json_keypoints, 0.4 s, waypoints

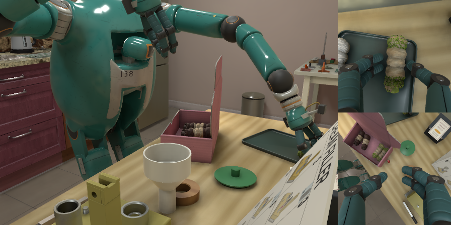R 458 -182 335, 15 37 -92, 93 -38 0, 28, tips 0 -23 145, 12 22 146, -12 22 146. L 725 168 28, 55 -1 -83, -2 -100 0, 44, tips 0 31 146, 12 -30 147, -12 -30 147. Base. Camera 959 -701 403, -65 70 -30, 73 68 0
{"right": {"points": [439.2, -226.8, 445.2, 435.5, -173.3, 335.2, 479.6, -191.3, 335.3], "thumb": [0.0, -22.9, 145.4], "index": [11.5, 21.8, 146.5], "middle": [-11.5, 21.8, 146.5]}, "left": {"points": [658.8, 169.2, 128.1, 724.6, 136.0, 28.3, 725.8, 199.6, 28.2], "thumb": [0.0, 30.9, 145.7], "index": [11.5, -29.7, 146.8], "middle": [-11.5, -29.9, 146.5]}, "base": [0.0, 0.0, 0.000]}

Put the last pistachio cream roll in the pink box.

{"right": {"points": [439.0, -226.6, 445.4, 435.4, -173.2, 335.5, 479.5, -191.1, 335.6], "thumb": [0.0, -23.5, 145.3], "index": [11.5, 21.6, 146.2], "middle": [-11.5, 21.6, 146.2]}, "left": {"points": [658.0, 169.0, 128.2, 724.0, 140.7, 28.3, 725.0, 194.5, 28.2], "thumb": [0.0, 25.9, 145.6], "index": [11.5, -24.7, 146.8], "middle": [-11.5, -24.9, 146.5]}}
